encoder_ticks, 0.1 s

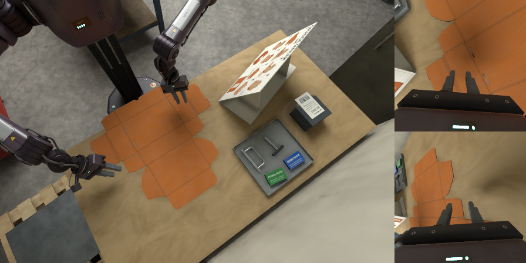R joints 86 57 -101 84 -40 13 133, 628 -237 941, 39 47 -79, -8 -84 -54, 39. L joints 84 46 -95 114 -75 -32 120, 500 165 933, 42 4 -91, -51 -82 -27, 26. Torso joints 759. Base. Camera 905 -22 1786, -26 18 -95, 55 84 1
3024,2693,897,3001,1596,2200,3557,39,3002,2572,967,3344,1200,1689,3416,26,759,0,0,2048

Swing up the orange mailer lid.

2986,2705,923,2965,1653,2281,3573,47,3057,2550,895,3403,1203,1679,3405,31,758,0,0,2048
